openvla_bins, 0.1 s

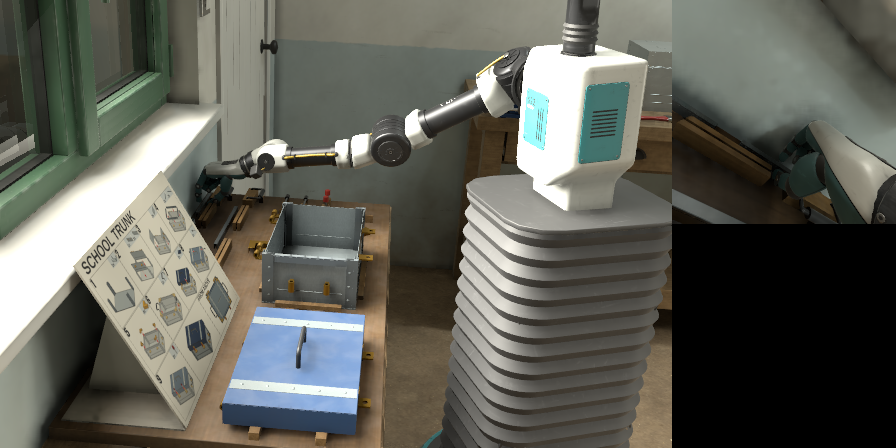R -339 -61 2002, -46 81 37, -88 -46 -10, 5, tips 15 33 124, 15 62 125, 6 44 74, -10 40 66, -21 39 60. Base. Camera 765, 4 -92 -38

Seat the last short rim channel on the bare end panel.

128 128 128 128 128 128 0 128 128 128 128 128 128 128 128 128 128 128 128 128 128 128 128 128 128
